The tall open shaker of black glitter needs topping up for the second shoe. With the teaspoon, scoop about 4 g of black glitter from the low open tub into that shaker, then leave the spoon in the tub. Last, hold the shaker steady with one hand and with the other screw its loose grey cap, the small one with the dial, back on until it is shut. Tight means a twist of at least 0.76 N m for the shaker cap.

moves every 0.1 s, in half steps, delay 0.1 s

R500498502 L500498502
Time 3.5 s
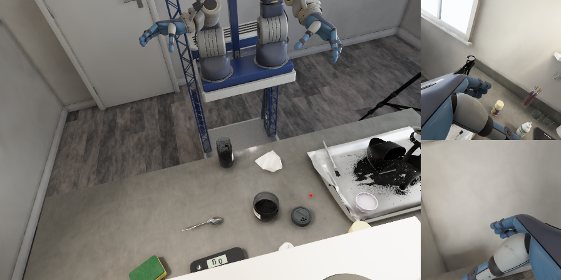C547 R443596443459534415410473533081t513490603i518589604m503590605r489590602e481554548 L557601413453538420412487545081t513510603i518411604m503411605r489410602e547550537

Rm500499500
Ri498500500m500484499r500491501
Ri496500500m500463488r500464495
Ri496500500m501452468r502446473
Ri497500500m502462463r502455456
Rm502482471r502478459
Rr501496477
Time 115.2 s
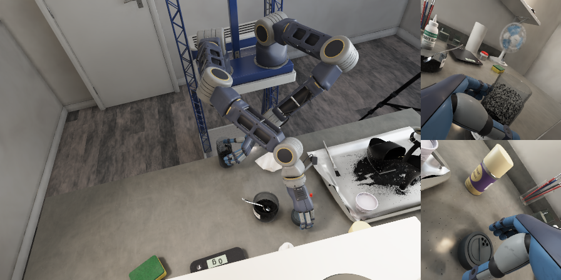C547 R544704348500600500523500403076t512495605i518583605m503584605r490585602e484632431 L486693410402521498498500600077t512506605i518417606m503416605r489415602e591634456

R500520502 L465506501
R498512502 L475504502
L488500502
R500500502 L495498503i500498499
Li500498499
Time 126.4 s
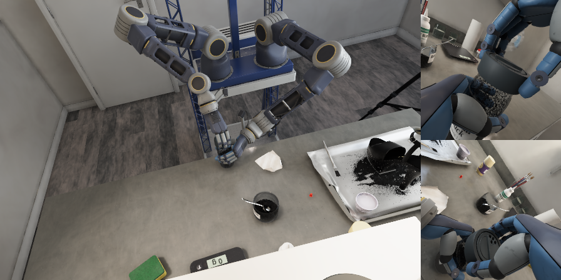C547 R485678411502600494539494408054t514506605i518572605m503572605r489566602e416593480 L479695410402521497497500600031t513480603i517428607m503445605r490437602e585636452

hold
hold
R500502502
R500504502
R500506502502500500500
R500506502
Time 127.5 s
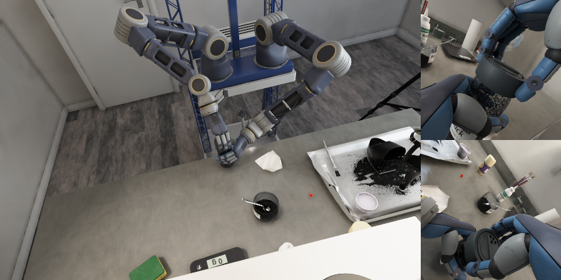C547 R485679411502600495539495408054t514506605i518572605m503572605r489566602e416594479 L479695410402521497497500600031t513480603i517428607m503445605r490437602e585636452

R500502500500588502500
R500502500500608500500e552512423
R500500500500612500500e576502415
R500500500500614502500e586504414
R498500500499612504500
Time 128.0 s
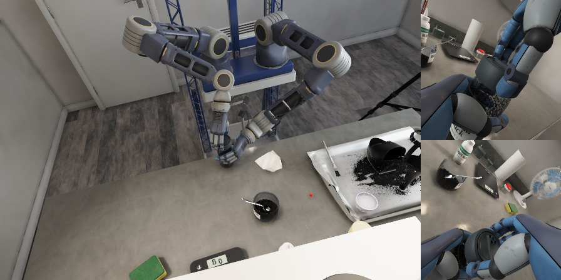C547 R485680410498600496459496409054t514506605i518572605m503572605r489566603e425596465 L479695410402521498498500600031t513480603i517428607m503445605r490437602e585636452

R498500500500612502500e584520428
R496502501500614502500 L500500502500500500500
R496502501499614504500e580504454
R496502501499612504500t503538491r501496499e582488468
R495502503499612504500e572486479
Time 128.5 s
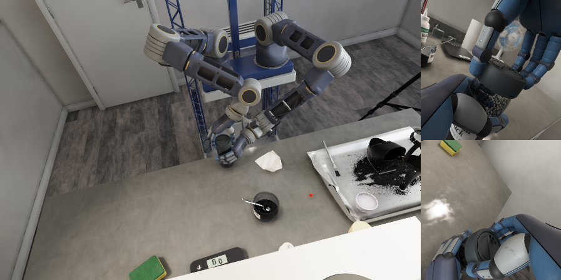C547 R485680410495600501400495498054t514506605i518572605m503572605r489566602e450598448 L479695410402521498498500600031t513480603i517428607m503445605r490437602e585636452

R495500503500612502500
R495500503502612502500
R495502503502614502500
R497502506502614502500
R497502506502612500500e470524497
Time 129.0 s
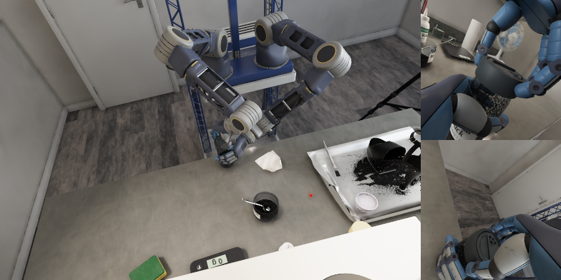C547 R484680410498600504439495579054t515506605i518572605m503572605r489566602e455600444 L479695410402521498498500600031t513480603i517428607m503445605r490437602e585636452

R497502506500612500500e450524507
R497502506500612500500
R499502506502612500500e417528528
R499502504502612500500e391548540
R497502504500614498500e378558554
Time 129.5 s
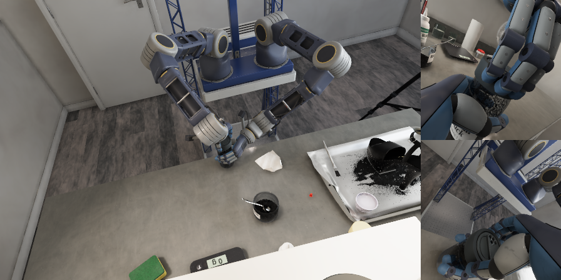C547 R484680411502600505536495593054t515506605i518572605m503572605r489566602e442605447 L479695410402521498498500600031t513480603i517428607m503445605r490437602e585636452

R499502506500608498500e385556565
R499500504500572498500e426540547
Lt501474493m501512496r499505499
R500500502500506500500 L502498500
hold
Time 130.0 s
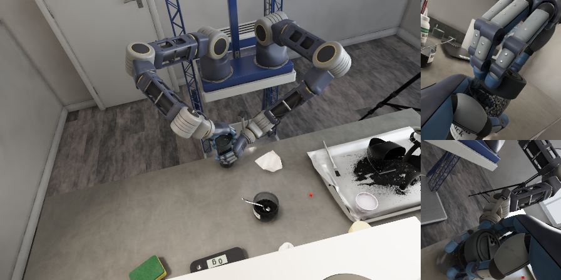C547 R485680411505600503584494554054t514506605i518572605m503572605r489566602e420616459 L479695410402521498498500600032t513481603i517428607m504445605r489437602e585636452

Rt502531495i499482498m500490499 Lr500504499
Rt501512500i500493500m500496500r500499500
Rt500499500i500501500m500501500r500501500e494514501
Rt500497500i500503500m500503500r500503500 L502500502
Rt500496500i500505500m500505500r500505500
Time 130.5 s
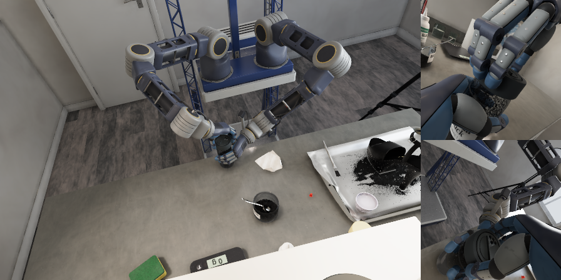C547 R485680411506600503584494554057t514503605i518573605m503573605r489567602e419617459 L479695410402521498498500600032t513481603i517428607m504444605r489437602e585636452

R499500504t500489499i500513500m500513500r501514500
Rt499491499i500510500m501510500r500514500
R500498502t499495500i500504500m501505500r500511500
Rt499500500
hold
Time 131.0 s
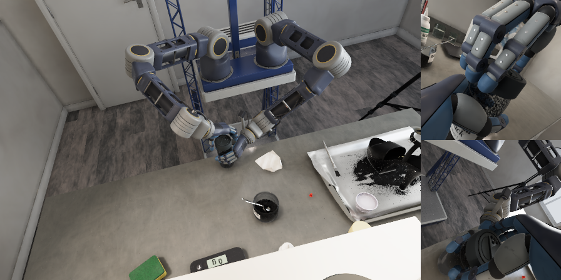C547 R484680411505600503584494554078t513494604i518583606m504584605r489582602e419617459 L479695410402521498497500600032t513480603i517428607m504444605r489437602e585636452

Rt500502500e496512499
R500496502
hold
R502496502495486505500
R503496505493468509500
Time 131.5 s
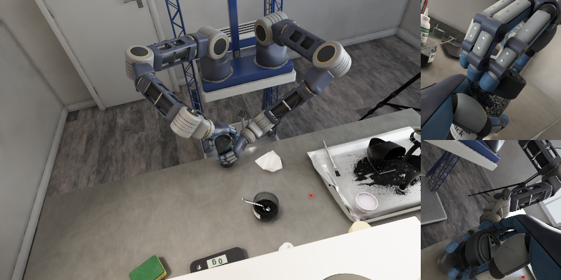C547 R484680411505600503583494555075t513496604i518582606m504583605r489583602e418619459 L479695410402521498497500600032t513480603i517428607m504444605r489437602e585636452

R502494502495442507500
R498496502497416504500e552516449
R500496500500398502500e565510447
R500498500500392500500
R500498500500388500500e573474463
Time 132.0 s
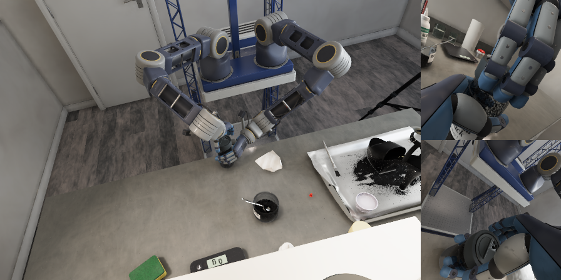C547 R484679411500600500528500596075t513496604i518582606m504583605r489583602e430619449 L479695410402521498497500600032t513480603i517428607m504444605r489437602e585636452

R500498500500386502500e581438476
R500496500498388502500e584410491
R500498500500388500500e576412504
R500498500500388500500e555430512
R502498500500388500500
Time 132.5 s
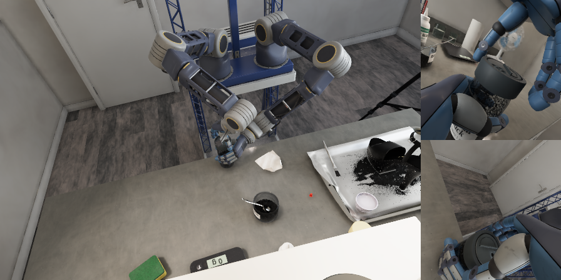C547 R484680410500600500431500573075t513496604i518582606m504583605r489583602e450603445 L479695410402521498497500600032t513480603i517428607m504444605r489437602e585636452

R502498500500398500500
R502498500500412500500
R502500500500436500500e486486514
R502500502500460500500
R500500502500480500500
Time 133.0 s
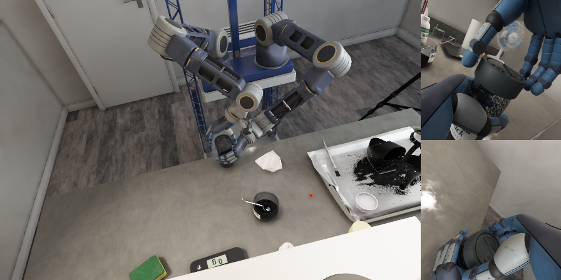C547 R485680410500600501400500500075t513496604i518582606m504583605r489583602e451594450 L479695410402521498497500600032t513480603i517428607m504444605r489437602e585636452

hold
hold
Rt500505500i500497500m500496500r500496500
Rt500506500
Ri500497500m500495500r500496500
Rt499505500i500497500m500495500r500496500
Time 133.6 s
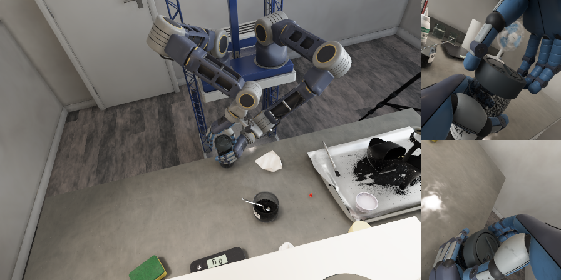C547 R485680410500600501400500497067t513501604i518580606m504580605r489580602e451594450 L479695410402521498497500600032t513480603i517428607m504444605r489437602e585636452

Rt499505500m500495500r500495500
Rt500501500i500497500m500495500
Ri500497500m500495500r500495500
Rm500495500r500495500
Ri500497500m500495500r500495500
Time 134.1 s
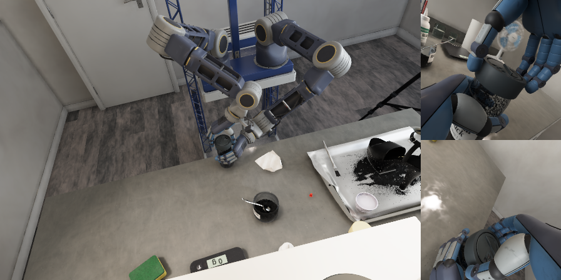C547 R485680410500600501400500497060t513502604i518576606m504574605r489574602e451594450 L479695410402521498498500600032t513480603i517428607m504444605r489437602e585636452

Ri500497500m499500500r500495500
Rr500495500
Ri500497499r500495500
Ri500497499r500495500
Ri500501500r500495500
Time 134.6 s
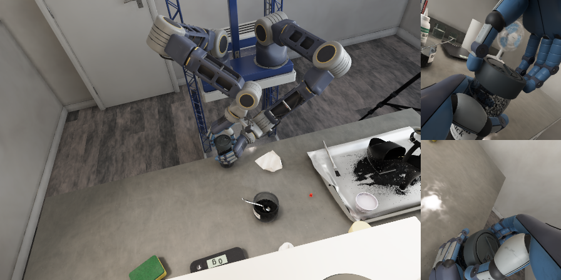C547 R484680410500600501400500497059t513501604i518572605m503573606r489566602e451594450 L479695410402521498497500600032t513480603i517428607m504444605r489437602e585636452

Rt500515500i500495500m501496499r500502500
Rt501529497i499487499m501492498
Rt502541492i499479497m501489498
Rt502538492m500489498r501496499
Rt502539491i499477496m500486498r501494499
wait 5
R500498502500504500500
